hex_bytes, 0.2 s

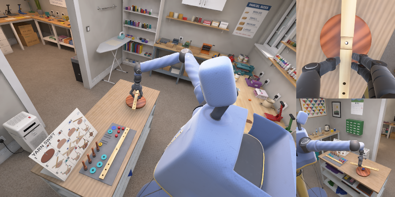R -7 965 1136, 1 100 4, 100 -1 -7, 27, tips 0 -25 175, 15 24 177, -15 25 177. Base. Camera 1093, 8 65 76, 99 -13 0

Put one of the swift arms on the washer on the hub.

7F08048B9800800800EA4800800800800800800800800800800800800
